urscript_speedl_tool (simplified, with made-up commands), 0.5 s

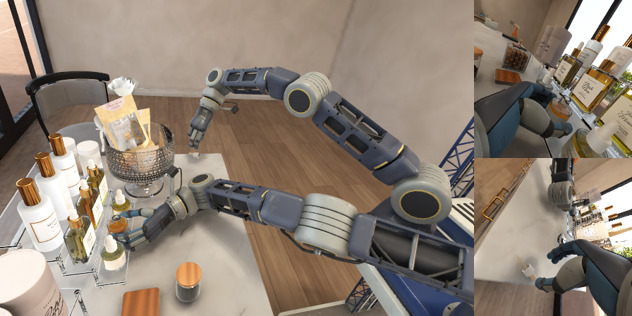R -76 468 776, -20 98 6, -28 0 -96, 40, tips 12 13 105, 20 65 106, 5 66 105, -8 34 56. L -205 490 401, -98 21 -7, -7 0 100, 50, tips 12 -8 104, 18 -71 105, 3 -71 105, -10 -71 102. Camera 539, 7 55 83, 99 -13 0

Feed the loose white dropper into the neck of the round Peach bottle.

right: speedl(in_tool([0.017, -0.002, 0.078, 0.00, 0.00, 0.00]), a=5)
right: rq_move(151)
right: set_thumb([0.000, 0.001, 0.000])
right: set_index([0.000, -0.004, -0.002])
right: set_middle([0.000, -0.006, -0.001])
right: set_ring([0.000, 0.000, 0.000])
left: speedl(in_tool([0.000, 0.000, 0.000, 0.00, 0.00, 0.00]), a=5)
left: rq_move(181)
left: set_thumb([0.000, -0.007, 0.000])
left: set_index([0.000, 0.015, 0.000])
left: set_middle([-0.001, 0.010, 0.000])
left: set_ring([0.000, 0.015, 0.000])
